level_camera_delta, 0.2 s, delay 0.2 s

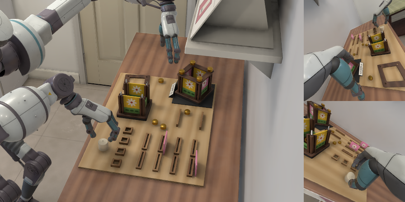R -180 1036 1105, 7 100 1, 98 -7 -21, 49, tips 21 24 153, 33 93 155, 9 93 154. L 70 947 1537, -1 100 -2, -28 1 96, 119, tips 21 14 152, 30 -130 154, 6 -130 154. Base. Camera 1114, 0 62 78, 100 0 0

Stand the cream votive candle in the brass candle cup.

R499501498499500501501t500500500i500500500m500500500 L501500501500500500500 B500500500
